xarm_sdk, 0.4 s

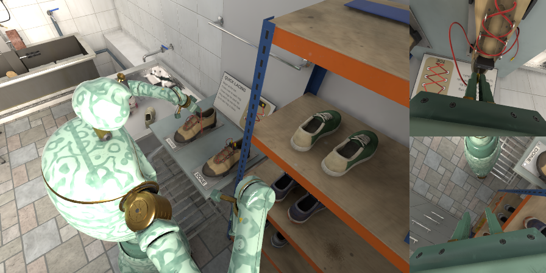R 236 -423 288, -12 12 -99, 71 71 -1, 34. L 547 201 162, 64 0 -77, 0 100 1, 7. Base. Camera 29 -574 974, 39 54 -74, 80 -60 -2
right.set_servo_cartesian([235.7, -423.0, 288.3, -179.7, -9.8, 134.9])
right.set_gripper_position(263)
left.set_servo_cartesian([547.2, 200.7, 162.4, 179.4, 39.6, 179.4])
left.set_gripper_position(53)
base.move(0.0, 0.0, 0.0)

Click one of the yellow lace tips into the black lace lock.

right.set_servo_cartesian([235.8, -422.0, 288.3, -179.9, -10.0, 135.1])
left.set_servo_cartesian([546.5, 200.9, 158.5, 179.4, 39.6, 179.5])
left.set_gripper_position(0)
base.move(0.0, 0.1, 0.0)
